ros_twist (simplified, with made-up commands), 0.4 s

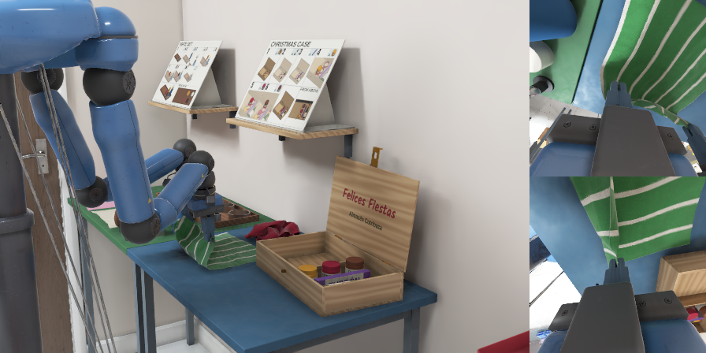R 445 -42 96, 8 -2 -100, 98 -18 9, 3. L 497 165 98, 0 0 -100, 14 -99 0, 3. Base. Camera -523 -1534 662, 61 77 -21, 78 -62 -1

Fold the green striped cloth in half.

right_twist: {linear: {x: 0.158, y: -0.030, z: -0.025}, angular: {x: -0.03, y: -0.11, z: 0.11}}
right_gripper: {position: 0.000}
left_twist: {linear: {x: 0.127, y: -0.015, z: -0.037}, angular: {x: 0.00, y: 0.01, z: 0.70}}
left_gripper: {position: 0.006}
cmd_vel: {linear: {x: 0.000, y: 0.000}, angular: {z: 0.000}}
